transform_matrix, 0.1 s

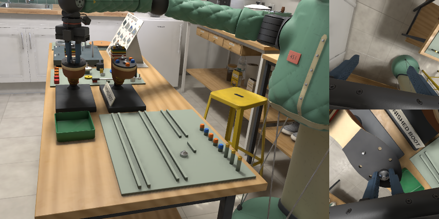R 901 -396 997, 0 0 -100, -79 61 0, 22. L 564 563 1157, 0 0 -100, 0 -100 0, 110. Base. Camera 1142 788 1306, -44 -81 -39, -89 45 7
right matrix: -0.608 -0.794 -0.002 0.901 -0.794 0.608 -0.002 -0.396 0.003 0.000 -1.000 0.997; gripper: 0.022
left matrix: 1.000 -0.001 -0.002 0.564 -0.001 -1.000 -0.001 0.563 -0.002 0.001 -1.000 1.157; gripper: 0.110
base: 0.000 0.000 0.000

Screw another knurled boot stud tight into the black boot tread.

right matrix: -0.721 -0.693 -0.002 0.901 -0.693 0.721 -0.001 -0.395 0.003 0.001 -1.000 0.997; gripper: 0.033
left matrix: 1.000 -0.001 -0.002 0.564 -0.001 -1.000 0.000 0.563 -0.002 0.000 -1.000 1.156
